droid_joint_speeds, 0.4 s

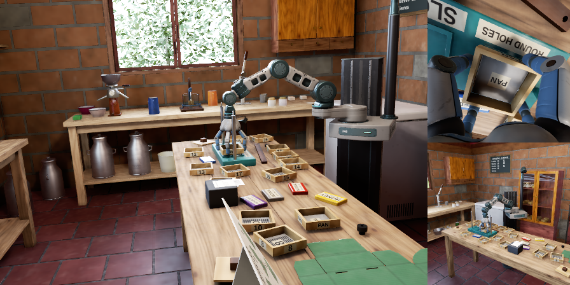R joints 54 2 54 71 0 55 -71, 430 -540 76, 0 0 -100, 97 25 0, 120, tips 0 -69 157, 69 0 158, 0 70 158, -69 0 158. Torso joints 595. Base. Camera 2180 410 567, -83 -50 -22, -51 86 -5

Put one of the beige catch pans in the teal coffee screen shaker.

[0.00, 0.00, 0.04, -0.01, 0.00, -0.03, 0.00, 0.35, 0.000, 0.000, 0.000, -0.001, 0.003, 0.000, 0.000, 0.000, 0.000, -0.001, 0.003, 0.000, 0.000, 0.000, 0.000, 0.000]
